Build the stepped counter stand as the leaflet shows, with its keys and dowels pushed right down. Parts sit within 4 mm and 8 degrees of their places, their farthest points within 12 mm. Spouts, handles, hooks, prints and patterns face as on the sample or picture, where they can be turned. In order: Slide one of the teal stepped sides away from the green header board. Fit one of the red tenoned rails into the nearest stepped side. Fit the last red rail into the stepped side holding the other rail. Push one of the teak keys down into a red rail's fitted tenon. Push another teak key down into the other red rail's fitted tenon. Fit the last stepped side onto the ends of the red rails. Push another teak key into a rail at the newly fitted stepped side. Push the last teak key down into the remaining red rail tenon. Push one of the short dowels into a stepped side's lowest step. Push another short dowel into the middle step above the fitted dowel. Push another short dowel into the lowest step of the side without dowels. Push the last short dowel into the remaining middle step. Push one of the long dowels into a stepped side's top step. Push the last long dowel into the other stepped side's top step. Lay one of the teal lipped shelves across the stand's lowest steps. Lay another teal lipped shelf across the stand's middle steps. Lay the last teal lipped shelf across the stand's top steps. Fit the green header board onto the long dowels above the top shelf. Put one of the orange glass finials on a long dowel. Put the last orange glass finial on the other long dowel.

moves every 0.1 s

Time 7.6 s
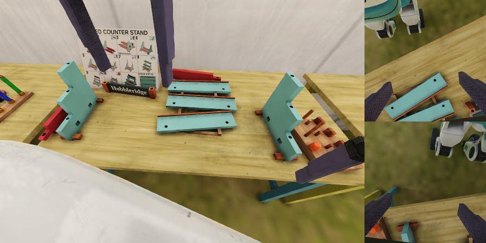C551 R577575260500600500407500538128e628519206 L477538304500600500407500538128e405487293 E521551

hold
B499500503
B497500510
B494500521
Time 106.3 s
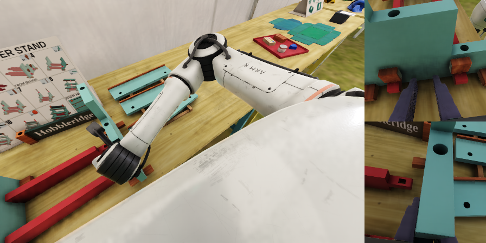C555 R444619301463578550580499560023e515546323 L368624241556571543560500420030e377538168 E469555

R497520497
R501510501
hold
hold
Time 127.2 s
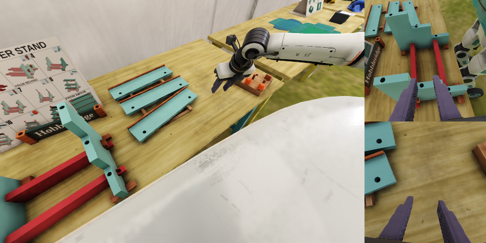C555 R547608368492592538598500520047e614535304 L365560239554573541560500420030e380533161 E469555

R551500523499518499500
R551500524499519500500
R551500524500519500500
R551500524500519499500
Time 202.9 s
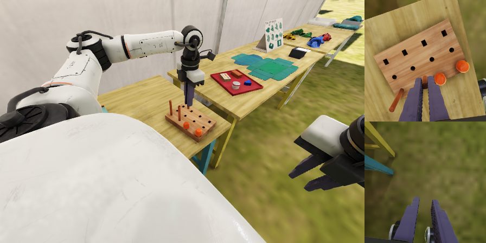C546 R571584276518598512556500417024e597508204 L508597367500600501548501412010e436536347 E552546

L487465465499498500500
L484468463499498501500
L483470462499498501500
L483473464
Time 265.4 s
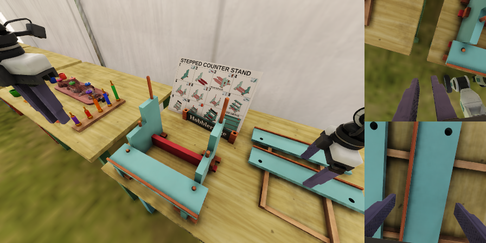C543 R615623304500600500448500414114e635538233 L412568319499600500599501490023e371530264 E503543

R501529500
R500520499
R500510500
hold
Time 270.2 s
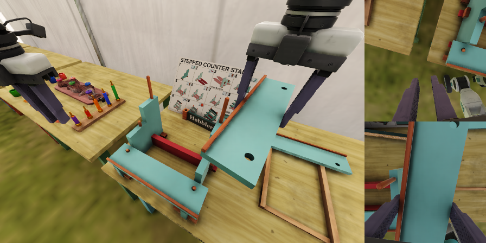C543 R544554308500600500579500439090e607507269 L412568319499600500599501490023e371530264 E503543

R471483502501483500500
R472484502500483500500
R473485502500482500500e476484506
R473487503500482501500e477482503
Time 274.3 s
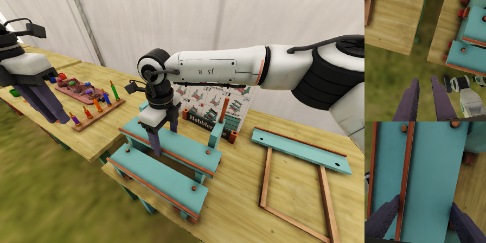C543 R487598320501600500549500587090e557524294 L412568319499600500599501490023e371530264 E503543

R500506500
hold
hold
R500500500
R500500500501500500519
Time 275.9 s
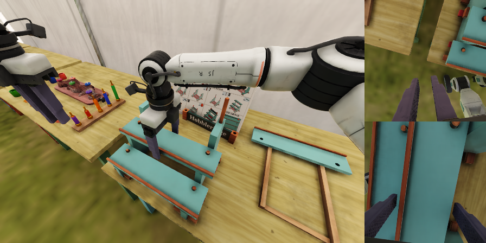C543 R487598320500600501549499587109e557524294 L412568319499600500599501490023e371530264 E503543

R500487500
R501476500
R503474502500503500500
R506479505500507500505
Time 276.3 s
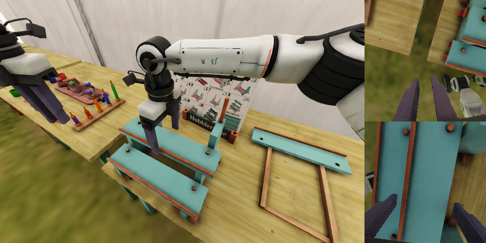C543 R487591320500600501550499586109e558520293 L412568319499600500599501490023e371530264 E503543

R513484510500512500500e508489497
R521489515500516501500e515490497
R526492518501518501500e520495498
R528494518501519501500e521496498
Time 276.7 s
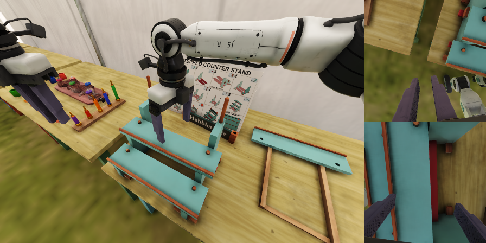C543 R496585326499600502568499573114e564516292 L412568319499600500599501490023e371530264 E503543

R530495518501519501500
R532496518501519501500
R533496517501518500500
R535497516501518500500
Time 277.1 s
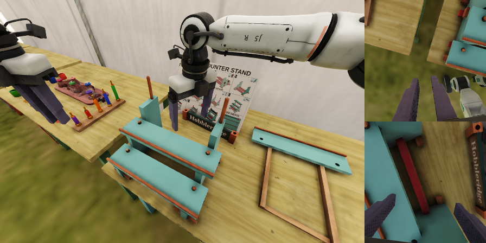C543 R509583333498600503586500550114e574515290 L412568319499600500599501490023e371530264 E503543

R536498516501519500500
R537499515501519500500
R538500513502518500500
R539500512502518500500
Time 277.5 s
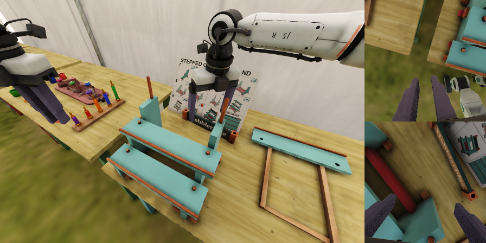C543 R526583340499600506597500524114e584515287 L412568319499600500599501490023e371530264 E503543

R541500511501518500500
R542502510501518500500
R543503509501519500500
R544503507501519500500
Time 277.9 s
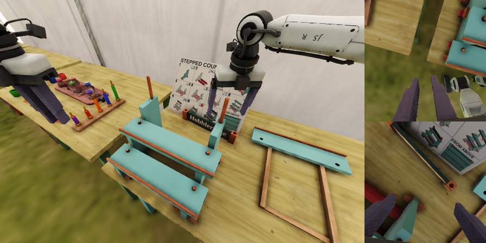C543 R544583344500600508600500495114e595516283 L412568319499600500599501490023e371530264 E503543

R545503505501518499500
R545504504502518499500
R544505503502519499500e520500486
R544505501501519499500e518500486
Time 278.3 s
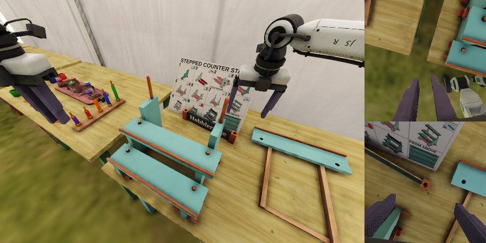C543 R564585345503600509595500467114e604517277 L412568319499600500599501490023e371530264 E503543

R543506500501518499500e517502487
R543507499501518499500
R541507498501519499500
R540507497501519499500
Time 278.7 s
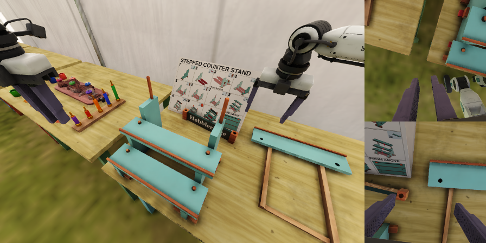C543 R583588344507599509581500442114e612519271 L412568319499600500599501490023e371530264 E503543

R538508496501518499500
R536509496501518499500
R533509496501519499500
R531509496501519499500
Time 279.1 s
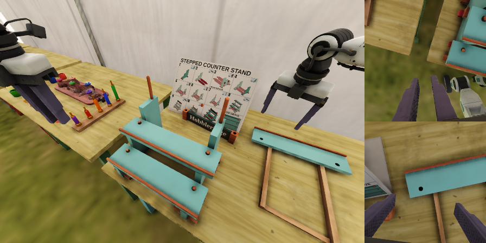C543 R599592342510599509562501421114e617521266 L412568319499600500599501490023e371530264 E503543

R529510496500518498500
R528510495500518498500
R525510496501518499500
R524511496501519499500e503501496
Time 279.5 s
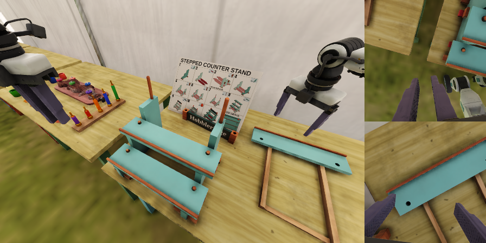C543 R611596340514599506537500407114e619524264 L412568319499600500599501490023e371530264 E503543

R522512496500519499500
R520511497500518498500
R519511497500518498500
R517512497501518499500
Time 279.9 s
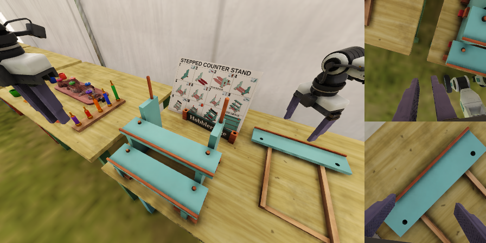C543 R620601339517599502509500400114e620525264 L412568319499600500599501490023e371530264 E503543

R516513496500518499500
R515513497500519498500
R513513498500519498500
R512513497500518499500
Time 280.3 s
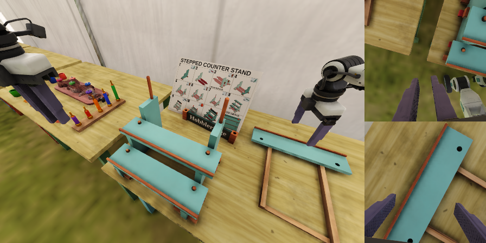C543 R627607337519598497481500402114e619528265 L412568319499600500599501490023e371530264 E503543

R510514497500518499500
R509513498500518499500
R507511499499514499500
R505508499499510499500
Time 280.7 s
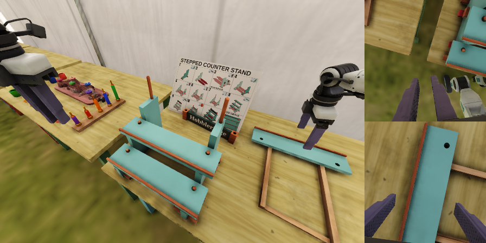C543 R631612336518598491456500410114e617531268 L412568319499600500599501490023e371530264 E503543

R502504499500505499500
R501501500
hold
R500500500500500500500
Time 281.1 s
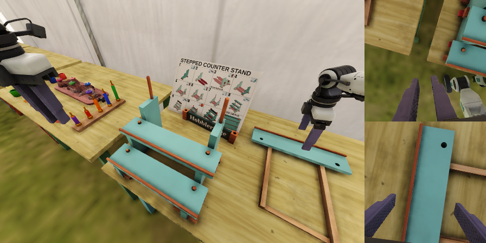C543 R631613336519598490452500412114e617531269 L412568319499600500599501490023e371530264 E503543

R499502500
R500511498
R500522496
R500531497500501500500
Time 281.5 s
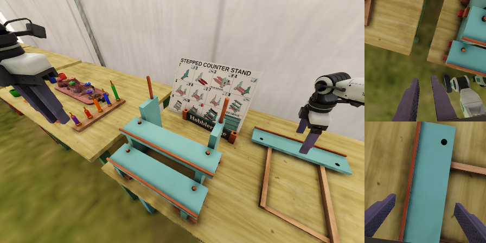C543 R631620335519598490452500412114e617533269 L412568319499600500599501490023e371530264 E503543

R500534498
R500529499
R500520500
R499510501
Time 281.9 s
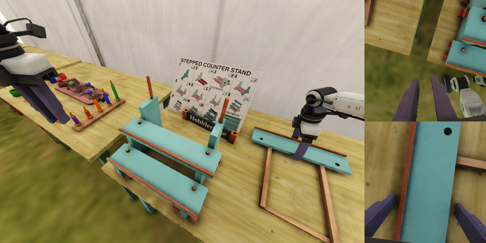C543 R631631335519598490451500413114e616539271 L412568319499600500599501490023e371530264 E503543

hold
hold
R500499500500500501460
R501500500500500501460
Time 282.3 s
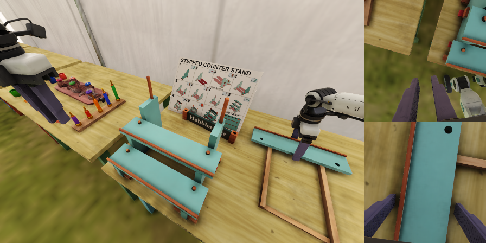C543 R631631335518598490451500413113e616540271 L412568319499600500599501490023e371530264 E503543

R501500500500500500460
R500500500500500500460
R500500500500500500490
R500500500500500500490
R500500500500500500490
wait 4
R500488500
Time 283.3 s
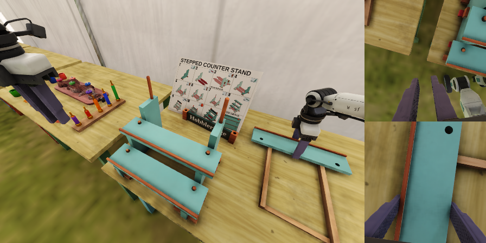C543 R631632335518598490451500413090e616540271 L412568319499600500599501490023e371530264 E503543

R499477500500499500500
R496473501500495500500e503483495
R493474500500491500500
R488474500500486500500
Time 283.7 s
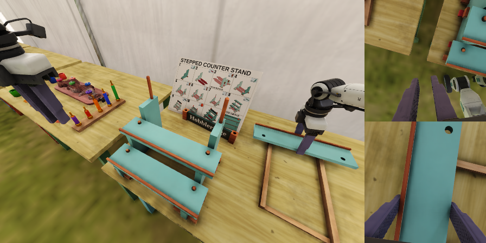C543 R630622335518598491458500409090e617534268 L412568319499600500599501490023e371530264 E503543

R482473500500483500500
R478471500500482500500
R477470499500482500500
R476470499500482500500
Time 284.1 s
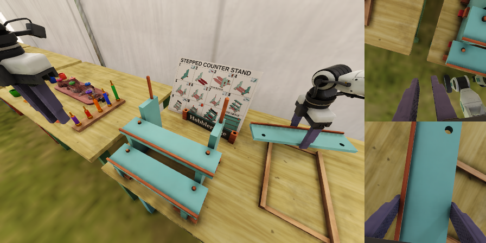C543 R621610335520598497484501401090e620527264 L412568319499600500599501490023e371530264 E503543

R476470499499482500500
R474470500499481500500
R473470500500481500500
R473469499500482500500
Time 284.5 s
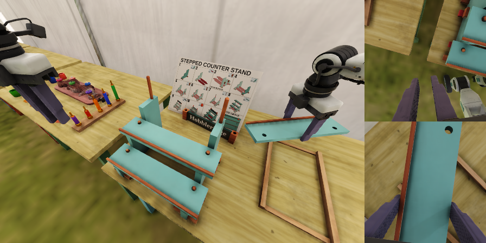C543 R610597335521598503513500401090e620522262 L412568319499600500599501490023e371530264 E503543

R472469500500482501500
R471470500500482501500e495485500
R471470500500482500500
R470470499500482500500
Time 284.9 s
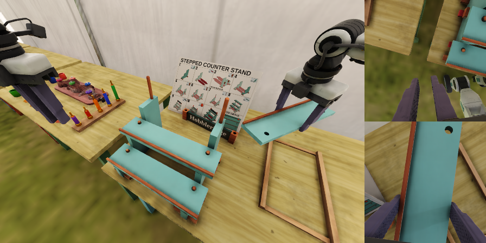C543 R598584335519598508540500409090e618516262 L412568319499600500599501490023e371530264 E503543

R469471500500482500500
R469473500500482500500
R469474500500482500500
R469474499500482500500
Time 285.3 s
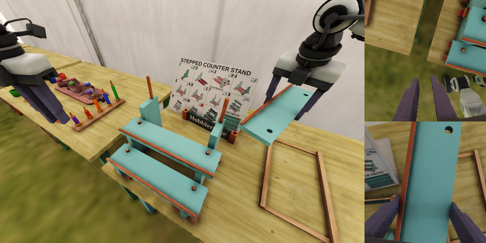C543 R584572335516598513564500424090e615511264 L412568319499600500599501490023e371530264 E503543

R468475500500481500500
R468476500500482500500
R468477500500482501500e487488505
R468478501500482501500e487488505
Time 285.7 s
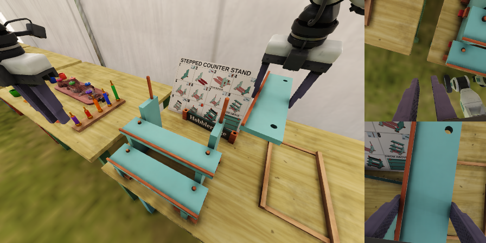C543 R570562335511598517584500445090e610507266 L412568319499600500599501490023e371530264 E503543

R469480501500482500500e486490507
R469482501500482500500e486492507
R468482501501482500500e486493507
R468483500501482500500e485493507
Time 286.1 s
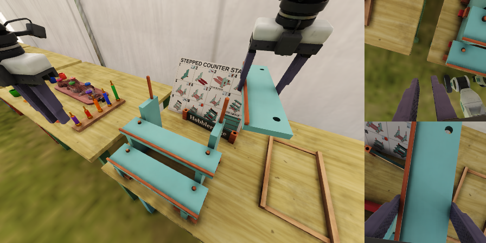C543 R556554336506598519596500471090e603503270 L412568319499600500599501490023e371530264 E503543

R469485500500482500500e485494508
R469486501500481500500e484495508
R470487501500481500500e483495508
R470489501500482501500e483496508
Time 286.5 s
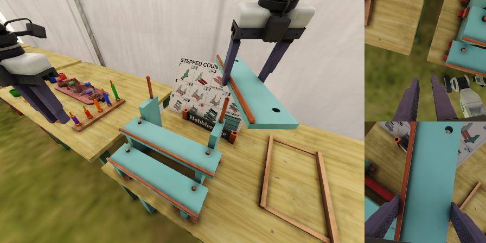C543 R542548336501598520600499500090e596500274 L412568319499600500599501490023e371530264 E503543

R470490501500482501500
R470491501501482500500
R470492501501482500500
R471493501500482500500
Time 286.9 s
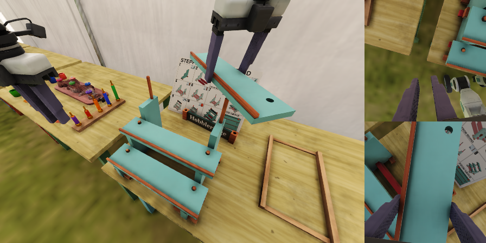C543 R529545337495598520596500528090e588500278 L412568319499600500599501490023e371530264 E503543

R472494501500482500500
R472495501501482501500
R472496501501482501500
R473497502500482500500
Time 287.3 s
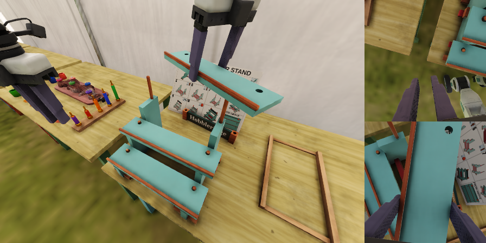C543 R517543338489598517584500554090e580500282 L412568319499600500599501490023e371530264 E503543

R474497502500482500500
R474499501500482500500
R475500501501482500500
R476502501501482501500
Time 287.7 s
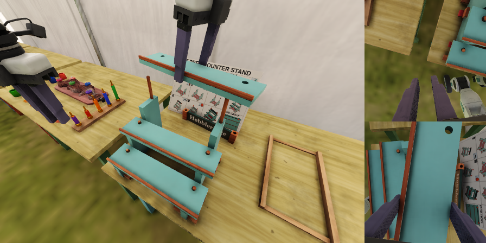C543 R505543339485598513566500575090e570502285 L412568319499600500599501490023e371530264 E503543

R479504501500483501500
R486507501500488500500
R492508501500494500500
R497506500500498500500
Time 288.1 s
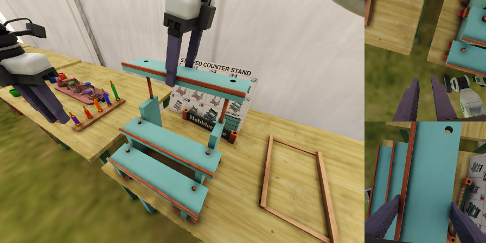C543 R498546339483598510551500586090e565505287 L412568319499600500599501490023e371530264 E503543

hold
hold
hold
hold
R500507500
